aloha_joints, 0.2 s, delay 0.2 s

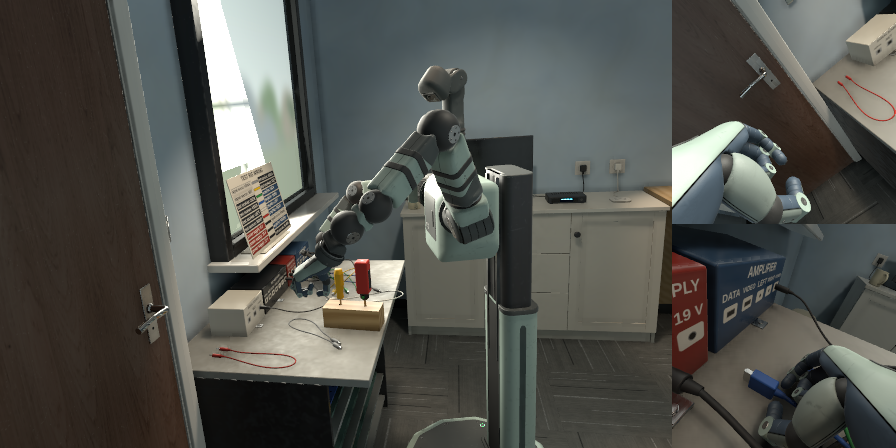R joints 91 37 24 66 48 19 72, 515 -555 4, 47 -17 -87, -34 -94 0, 9, tips 14 24 90, 15 55 91, 5 37 62, -8 34 55. L joints 162 25 -32 106 -26 -24 -31, 481 384 306, -3 -17 -98, -99 16 0, 10, tips 15 -24 90, 14 -55 91, 5 -37 62, -8 -34 56. Torso joints 735. Base. Camera 420 1417 739, -1 -97 -25, -100 3 -8
[2.832, 0.428, -0.564, 1.845, -0.455, -0.424, -0.539, 0.12, 0.015, -0.024, 0.090, 0.014, -0.055, 0.091, 0.005, -0.037, 0.062, -0.008, -0.034, 0.056, 1.591, 0.649, 0.410, 1.150, 0.838, 0.326, 1.253, 0.11, 0.014, 0.024, 0.090, 0.015, 0.055, 0.091, 0.005, 0.037, 0.062, -0.008, 0.034, 0.055, 0.735, 0.000, 0.000, 0.000]

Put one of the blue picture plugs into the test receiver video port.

[2.832, 0.428, -0.564, 1.845, -0.455, -0.424, -0.539, 0.11, 0.015, -0.024, 0.090, 0.014, -0.055, 0.091, 0.005, -0.037, 0.063, -0.008, -0.034, 0.056, 1.567, 0.642, 0.413, 1.127, 0.827, 0.321, 1.255, 0.11, 0.014, 0.024, 0.091, 0.015, 0.055, 0.091, 0.006, 0.037, 0.062, -0.008, 0.034, 0.056, 0.735, 0.000, 0.000, 0.000]
